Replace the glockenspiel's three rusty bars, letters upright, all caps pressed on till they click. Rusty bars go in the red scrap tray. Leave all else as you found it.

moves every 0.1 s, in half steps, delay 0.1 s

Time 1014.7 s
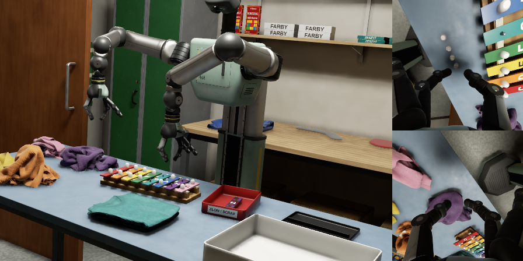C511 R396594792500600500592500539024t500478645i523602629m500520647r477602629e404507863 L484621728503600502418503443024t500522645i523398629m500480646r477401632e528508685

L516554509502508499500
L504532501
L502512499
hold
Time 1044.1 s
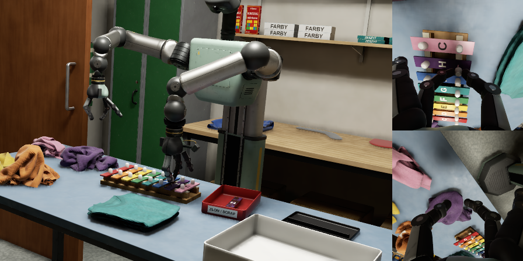C511 R395594792500600500592500539024t500478645i523602629m500520647r477602629e404507863 L486620671502600503454504411011t500516645i523405636m500488647r477405635e550511675

L503516501
L503514501
L503510501
hold
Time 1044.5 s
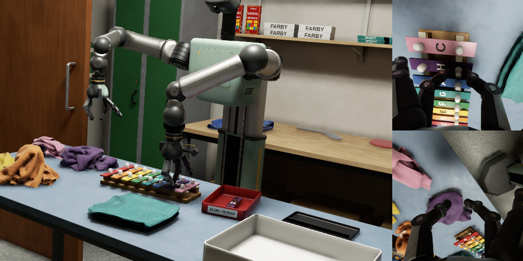C511 R395594792500600500592500539024t500478645i523602629m500520647r477602629e404507863 L486623671502600503454504411011t500516645i523405636m500488647r477405635e549513675

hold
hold
Lt500498500m500502500
L503498501t500499500m500501500
L503496501t500501500m500499500
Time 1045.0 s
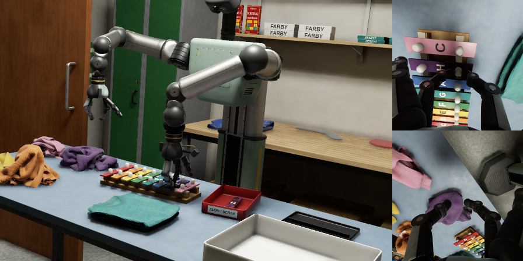C511 R395594792500600500592500539024t500478645i523602629m500520647r477602629e404507863 L486623671502600503454504411012t500517645i523405636m500487647r477405635e549513675

hold
Lt500502500m500499500
Lm500499500
L502498499t500505500m500495500
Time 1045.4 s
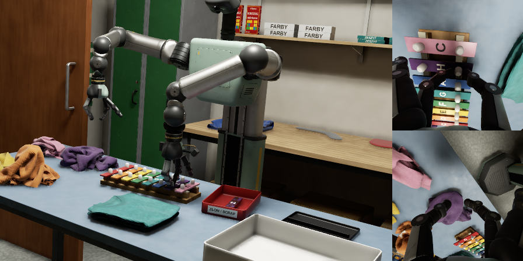C511 R395594792500600500592500539024t500478645i523602629m500520647r477602629e404507863 L486623671502600503454504412014t500518645i523405636m500486647r477405635e549513675

Li500496497m500494500r500496497
Lt500503500i500494495r500495496
L503498501i500494495r500495495
L503494501r500497497
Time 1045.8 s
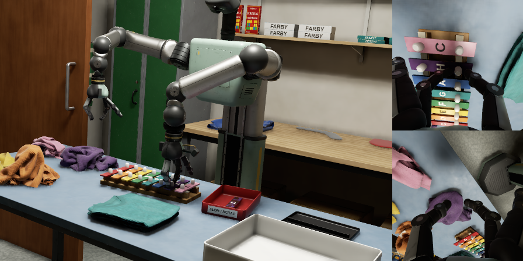C511 R395594792500600500592500539024t500478645i523602629m500520647r477602629e404507863 L486623671502600503454504412023t500522645i523400632m500481647r477400632e549513675

L503482501i500497498r500497497
L503472501r500497498
L503470501
L503476501i500499499r500496496
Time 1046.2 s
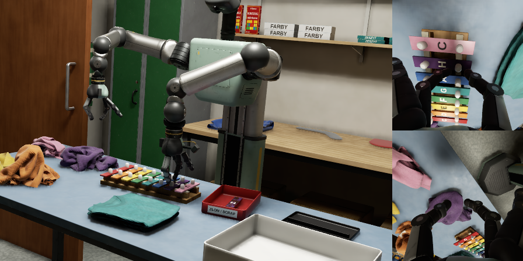C511 R395594792500600500592500539024t500478645i523602629m500520647r477602629e404507863 L486618671502600503454504411024t500522645i523399631m500480647r477400631e550511675

L503486501r500498498
hold
hold
L512492517t500498499m500502499
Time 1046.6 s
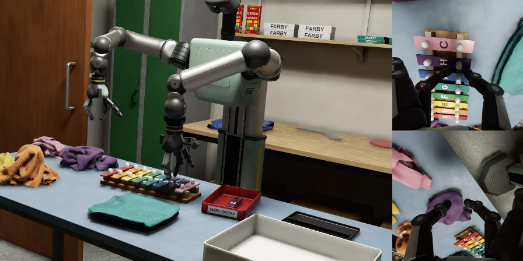C511 R395594792500600500592500539024t500478645i523602629m500520647r477602629e404507863 L486617671502600503454504412024t500522645i523399631m500480647r477398629e551510675

L523486537t500495499m500506499
L535486560t500494500e526490495
L540494575502498499500t500495500m500505500e526492495
L534508562t500495500m500504500e516502497
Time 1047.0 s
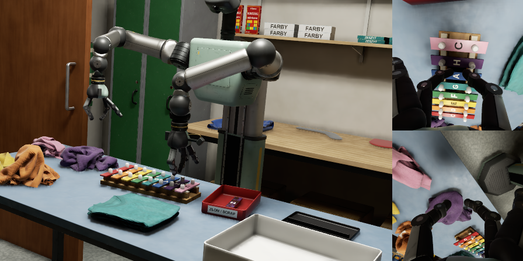C511 R395594792500600500592500539024t500478645i523602629m500520647r477602629e404507863 L492615683502600503454504411014t500517645i523399631m500486646r477398629e556508674

L522518539t500495500m500504500
L512514517t500495500m500505500
Lt500495500m500505500
L503500501t500495500m500505500
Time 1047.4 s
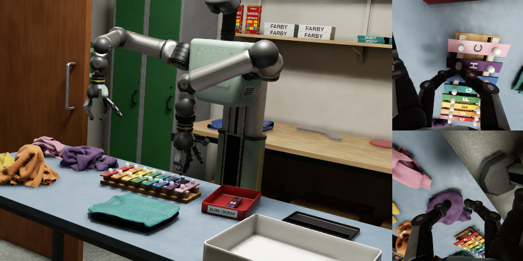C511 R395594792500600500592500539024t500478645i523602629m500520647r477602629e404508863 L495618688503600504454505411004t500512645i523399631m500490647r477398629e557509674

Lt500495500m500505500
Lt500495500m500504500
Lt500495498i500499499m500508497
L502504499t500480489i500501501m500530481r500504504
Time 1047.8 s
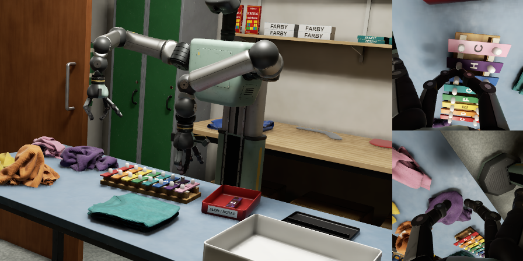C511 R395594792500600500592500539024t500478645i523602629m500520647r477602629e404508863 L495618688503600504454505411000t500509645i523399631m500493647r477398629e557509674

L504516499t500484492i500508507m500525486r500506505
L504524499t500490496i500509507m500515493r500506505
L504524499499502503500t500498499m500504498r500506505
L502526499t500499499i500505504m500503499r500506505
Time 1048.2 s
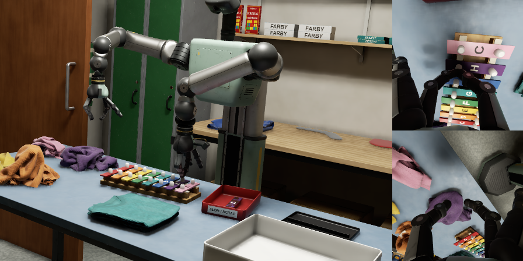C511 R395594792500600500592500539024t500478645i523602629m500520647r477602629e404508863 L495620688503600504454505411000t500507645i523406637m500495646r477403634e557511673

L504534499500500500500t500483490i500502501m500525485r500506504
L504538499t500469478m500543465r500502501
L504538499t500462469i500501501m500550450r500501501
L504538501i500505503m500550452r500505503
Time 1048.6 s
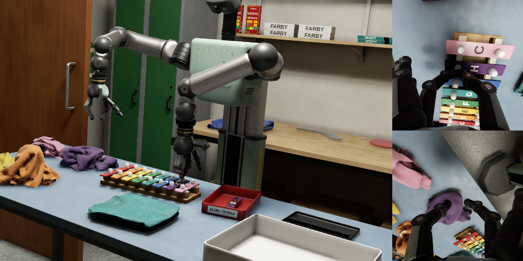C511 R396594792500600499592500539024t500478645i523602629m500520647r477602629e404507862 L495621687502600503454503411000t500507643i523410639m500496642r477409638e556512673

L507538502t500463471m500550454r500507504
L508526504i500503502r500505503
L508504504t500506503i500484488m500496505r500485489
L503482495m500498505
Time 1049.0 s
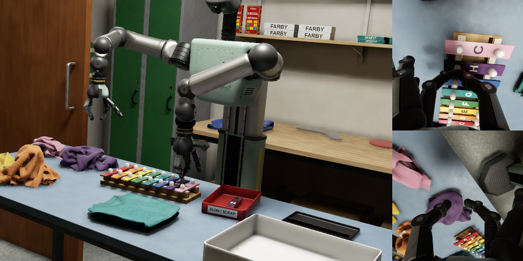C511 R395595792500600500592500539024t500478645i523602629m500520647r477602629e404508862 L495621687502600503454503411000t500506642i523413641m500496642r477414641e556512673

L494466483m500499504
L482462460t500498499m500502499e491474505
L468478431t500479489i500501500m500528482r500501500
L464500424t500465477i500505504m500545460r500504504
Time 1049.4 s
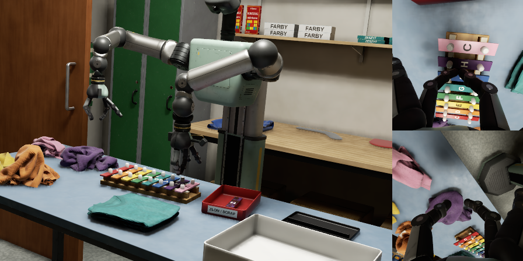C511 R395594792500600500592500539024t500478645i523602629m500520647r477602629e404508863 L492616681502600504454504411000t500510645i523398630m500495646r477398630e557509674

L473524446t500461470i500506505m500549449r500506505
L489532472i500506505r500506505
L499530490t500464471i500506505r500506505
L502528499t500469476i500507505m500545458r500507505
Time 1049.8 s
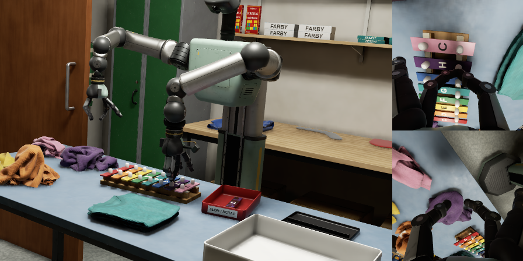C511 R395594792500600500592500539024t500478645i523602629m500520647r477602629e404508863 L486620670502600504454505411000t500506643i523405636m500496644r477405636e550512675

L503534503t500471479i500507505m500543463r500507505
L504538501t500472481i500507504m500542466r500506504
L504540501t500475484i500505503m500538472r500504503
L504540501t500478487i500502501m500534478r500501501
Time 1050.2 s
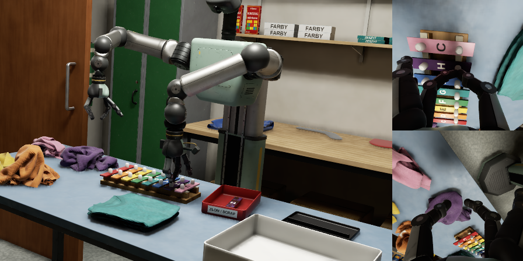C511 R396594793500600499592500539024t500478645i523602629m500520647r477602629e404507863 L486621670501600503454503411000t500506642i523412641m500496643r477411640e550513675

L504542501t500506503i500484488m500496504r500486489
L505530503m500499504
L505510503m500498504
L504488501
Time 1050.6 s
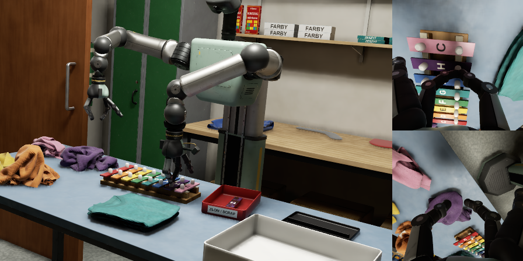C511 R395595792500600500592500539024t500478645i523602629m500520647r477602629e404508862 L486621670502600504454504411000t500511644i523399631m500496643r477402633e550513675

L503470501m500499503
L504466505t500498499m500502500
L506476504t500480490i500503503m500526484r500499499
Lt500466478i500506505m500543463r500502502
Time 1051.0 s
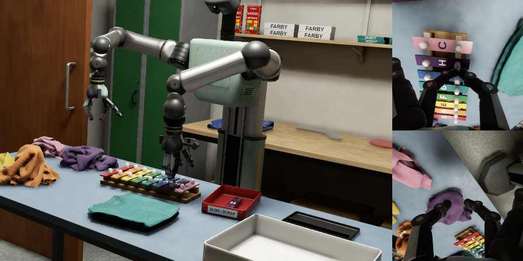C511 R395594792500600500592500539024t500478645i523602629m500520647r477602629e404508863 L486616670502600504454504411000t500510644i523398629m500496645r477400632e551510675

Lt500461469m500548449r500505504
Lt500463470i500506505m500547450r500507505
Lt500466473i500506505m500546454r500507505
L499500503t500472479i500507505m500541463r500507505
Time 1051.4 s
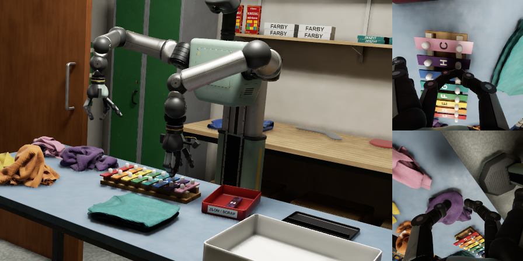C511 R395594792500600500592500539024t500478645i523602629m500520647r477602629e404508863 L486616670502600504454505411000t500506643i523404635m500496644r477407637e551510675

L479498513t500477484i500507505m500535471r500507504e471500508
L453496524t500483488i500507504m500528479r500507504e448498515
L426496536t500488492i500507504m500520486r500507504
L410498541t500494496i500507504m500511493r500507504
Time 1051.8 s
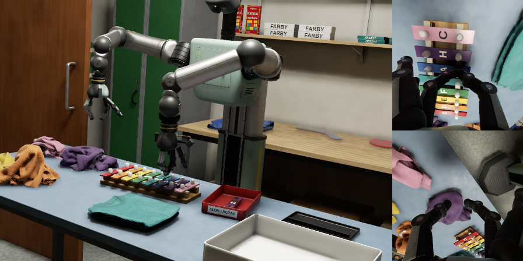C511 R396594792500600500592500539024t500478645i523602629m500520647r477602629e404507863 L477616675502600504454505411000t500508642i523414641m500496644r477415642e542510678

L431512532t500500499i500507504m500502499r500507504
L464528518t500504501i500507504m500496502r500506503
L492534507i500501500m500496502r500499499
L502532499i500495497r500494496
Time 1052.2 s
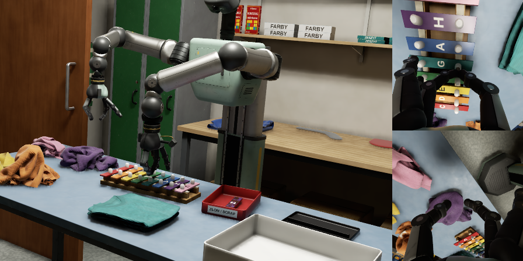C511 R395594792500600500592500539024t500478645i523602629m500520647r477602629e404507863 L466620680502600504454505411000t500511643i523421645m500494645r477422646e532514682

L504530499t500486492i500492495m500521487r500491494
L504536499t500471481i500494496m500539469r500493496
L503536495t500465474i500500499m500545459r500499500
L505534496t500466475i500504502m500543462r500504502
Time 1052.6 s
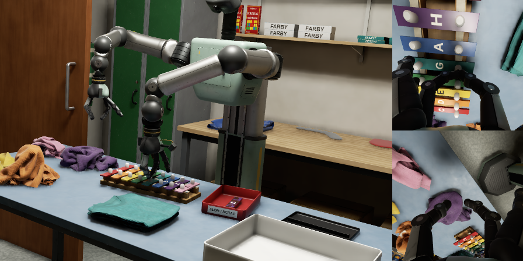C511 R396594793500600499592500539024t500478645i523602629m500520647r477602629e404507863 L466622680502600504454504411000t500508641i523414641m500497639r477414641e531516682

Lt500466475i500505503r500506503
L506530500t500466476i500505503m500544463
L506510500i500504502r500504502
L509486501i500503501m500545463
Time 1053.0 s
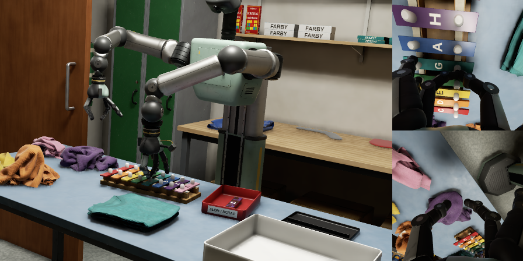C511 R396594792500600500592500539024t500478645i523602629m500520647r477602629e404507862 L466622680502600503454504411000t500507641i523420644m500497640r477419644e531516682

L513468514t500465475i500502501m500545461
L522456535m500545458r500502501
L540466569t500463473m500546456e528472490
L550490591i500501500e528488489
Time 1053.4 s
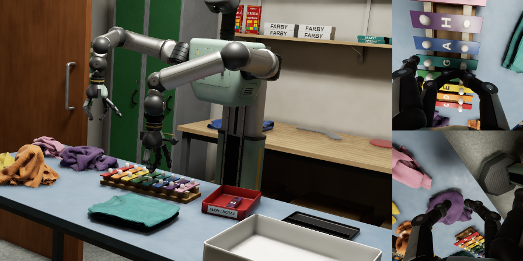C511 R395594792500600500592500539024t500478645i523602629m500520647r477602629e404508863 L470616687502600504454504411000t500508642i523422645m500498642r477422645e536511680

L542512574e513504494
L526526546t500463472
L513532519
L504532507t500465474i500503501m500544459r500503501
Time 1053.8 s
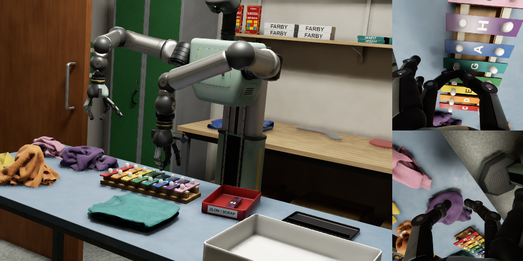C511 R395594792500600500592500539024t500478645i523602629m500520647r477602629e404507863 L476619699502600504454504411000t500508643i523423645m500498642r477422645e538511679

L503530501t500470479i500507503m500539467r500507503
L505532503t500468477m500540465r500507503
L505534503t500464472i500502501m500544458r500503501
L506532500t500464474i500498499m500542463r500498499
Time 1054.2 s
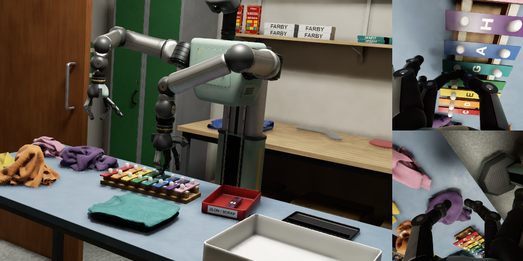C511 R396594792500600500592500539024t500478645i523602629m500520647r477602629e404507863 L476622699501600503454503411000t500509643i523428647m500499640r477428647e537514679

L506534500t500467477i500495498m500539468r500495498
L506532500t500470481i500494498m500536474r500493497
L507514502t500472484i500493497m500533479r500493497
L507492502t500476487i500493497m500529483r500493497
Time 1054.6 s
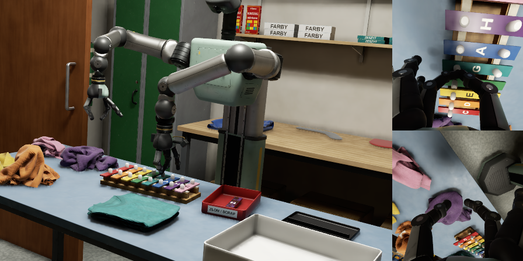C511 R395595792500600500592500539024t500478645i523602629m500520647r477602629e404507862 L476622698501600503454503411000t500509643i523422645m500499641r477422645e537514679

L505474503t500479490i500493497m500525487r500493497
L505462503t500482491i500493497m500521489r500494497
L505468503t500482491i500494497m500522488r500494497
Lt500501501i500482487m500495503r500481487
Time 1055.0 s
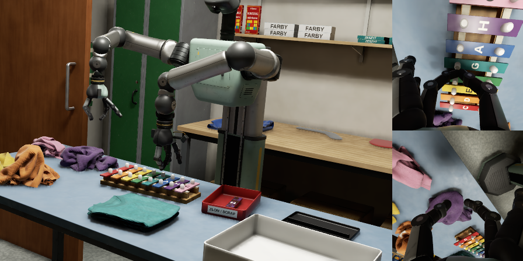C511 R395594792500600500592500539024t500478645i523602629m500520647r477602629e404508863 L476616699502600504454504411000t500509644i523414641m500498643r477414642e539511679

Lt500497501m500498503
hold
Lt500486493i500497497m500518491r500497497
Lt500478488i500506505m500530481r500504503
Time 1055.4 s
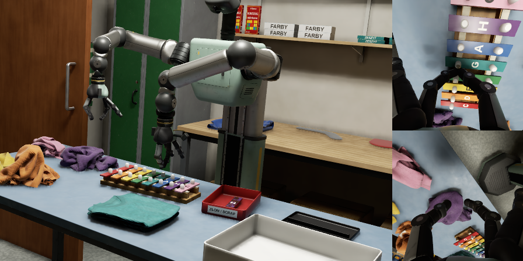C511 R395594792500600500592500539024t500478645i523602629m500520647r477602629e404507863 L476616699502600504454504411000t500509645i523399630m500495646r477400631e539511679

L494496506t500484492i500506505m500522488r500509507
L474492517t500492496i500506505m500511495r500510507
L448492532t500499499i500506505m500503499r500507505
L421494548i500507505m500502499r500499500e421506541
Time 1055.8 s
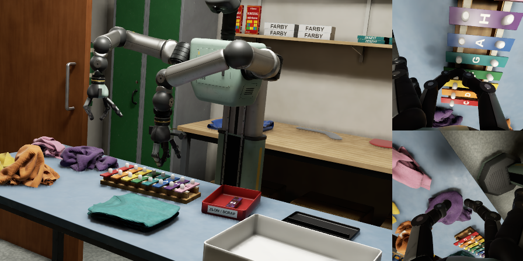C511 R395594792500600500592500539024t500478645i523602629m500520647r477602629e404507863 L472615701502600504454505411000t500508645i523405635m500495646r477412641e537511680

L407498557i500505503r500494496e407504557
L403498558t500498498i500500499r500492495
L425508546i500499499r500494495
L460526526i500500499r500496497
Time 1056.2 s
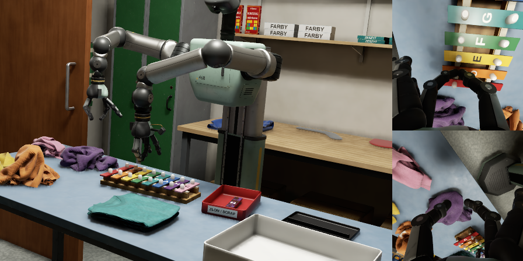C511 R395595792500600500592500539024t500478645i523602629m500520647r477602629e404508863 L452615713502600504454505411000t500509645i523410638m500495646r477408638e518512691

L490536508i500501501r500499499
L500534500r500502501
L504530499r500502501
L504536499r500502501
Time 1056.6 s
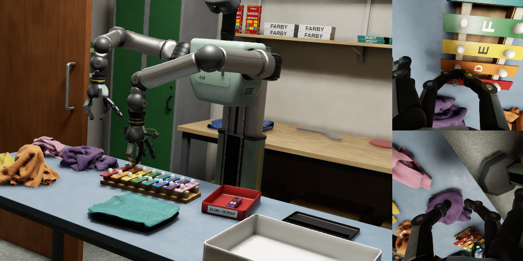C511 R396594792500600500592500539024t500478645i523602629m500520647r477602629e404507863 L449621715502600504454505411000t500510644i523410639m500496644r477408637e513516696

L503538497t500490496i500499499m500511496
L503538495t500474485m500532480
L503538495t500462472i500503501m500546459r500504502
L503538497t500461470i500507504m500547456r500507504
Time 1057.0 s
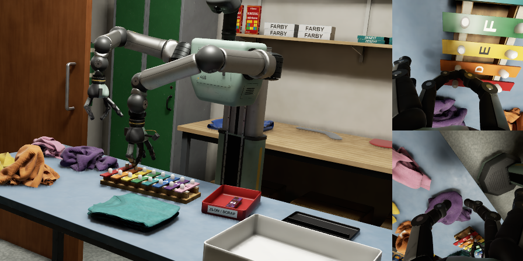C511 R396594792500600500592500539024t500478645i523602629m500520647r477602629e404507862 L448622715502600504454504411000t500508643i523409638m500497641r477409638e512518696

L506526498t500463472m500546459r500507504
L506504500t500466476i500505503m500544466r500506503
L505484496t500469480i500505503m500541471r500505503
L500464487t500471482i500502501m500538474r500502502
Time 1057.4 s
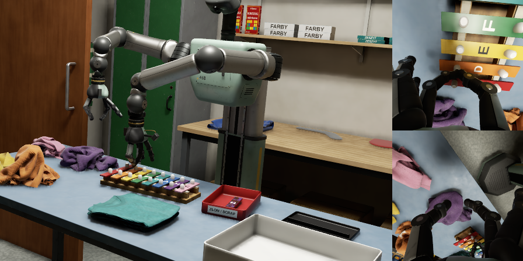C511 R395595792500600500592500539024t500478645i523602629m500520647r477602629e404508862 L448621715502600504454505411000t500508643i523417642m500498642r477417642e512517696

L489458468t500471483m500536474r500500501
L473474439t500470482i500498499m500537473r500499499
L462492418t500469481m500538471r500499499
L457500411t500468480m500538470
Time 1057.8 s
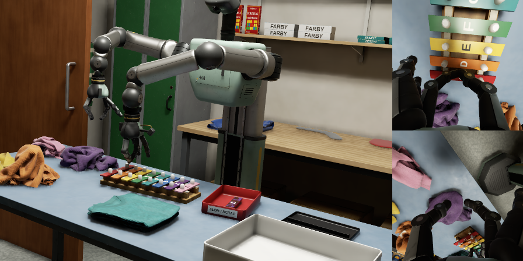C511 R395594792500600500592500539024t500478645i523602629m500520647r477602629e404508863 L442616703502600504454505411000t500509645i523417643m500498643r477417643e510515698

L466510429t500468479m500539469
L483524463t500467478m500540467
L498530488t500472483i500507503m500534475r500507503
L504530499t500478487m500527482
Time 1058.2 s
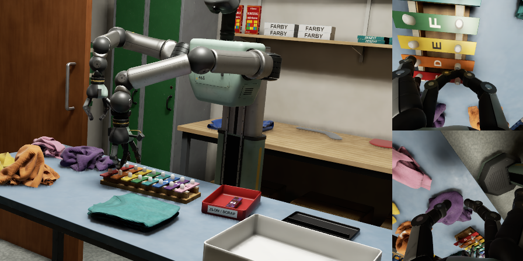C511 R395594792500600500592500539024t500478645i523602629m500520647r477602629e404508863 L437619693502600505454505411000t500509645i523416642m500499643r477417642e506519703

L504528501t500484491i500507503m500519489r500507503
L504534501t500489494i500507503m500512495r500507503
L504536501t500492497i500497499m500505500r500497499
L504536501t500493498i500489495m500502502r500489495
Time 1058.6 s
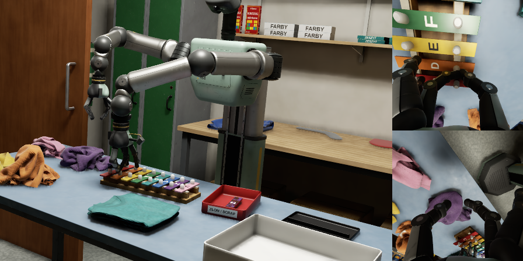C511 R396594793500600499592500539024t500478645i523602629m500520647r477602629e404507863 L437622693501600504454504411000t500511645i523425646m500499641r477425646e505522704

L506536500i500484492r500484492
L506538500i500486492m500503503r500485492
L506526500i500490493r500490493
L507504502t500491497i500493495r500494495
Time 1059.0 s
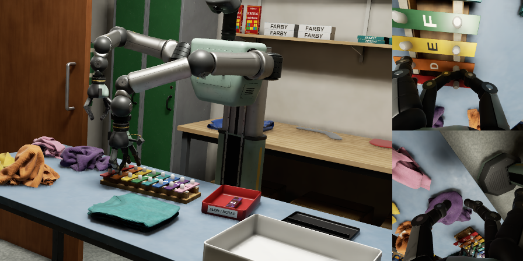C511 R396594792500600500592500539024t500478645i523602629m500520647r477602629e404507862 L437622693501600504454504411000t500512646i523409638m500501640r477408638e504523704

L508482504m500502503r500495496
L508466506t500488496m500504501r500494495
L508462506m500507498
L506476504t500488495i500501500m500509496r500496497
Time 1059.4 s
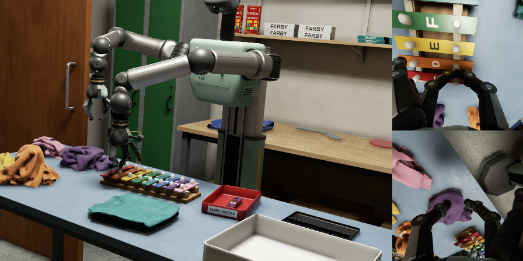C511 R395594792500600500592500539024t500478645i523602629m500520647r477602629e404508863 L437617693502600504454505411000t500511646i523404635m500498645r477405635e506518702

Lt500488494m500511495
Lt500487494i500501501m500512494
Lt500489495i500504503m500508496r500502501
Lt500495497i500505504m500501500r500505504
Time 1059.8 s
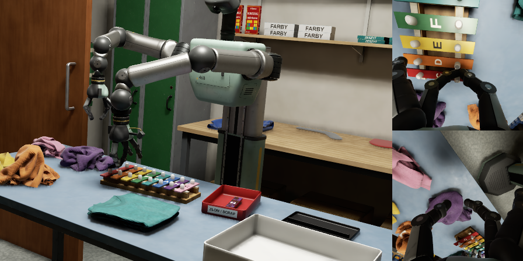C511 R395594792500600500592500539024t500478645i523602629m500520647r477602629e404508863 L437616693502600504454505411000t500511646i523406636m500498644r477403634e506518703

Li500506504m500500501r500503503
L507498502t500496497m500501500r500503502e497496503
Lt500496498i500501501m500501500r500499499
Li500499500
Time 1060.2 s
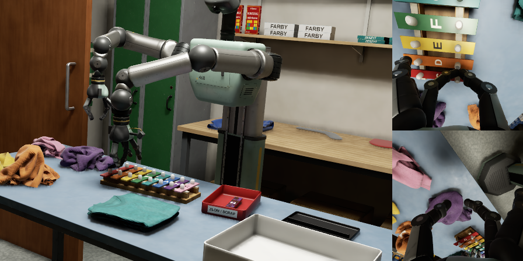C511 R395594792500600500592500539024t500478645i523602629m500520647r477602629e404508863 L437616693502600504454505411000t500511645i523411639m500497645r477408638e506517702

Li500499499m500501499
Lt500496498
L505496503i500499499m500501499r500496497
L512482511t500503499i500495497m500494501r500493495
L522464520t500515500i500491494m500481502r500492494
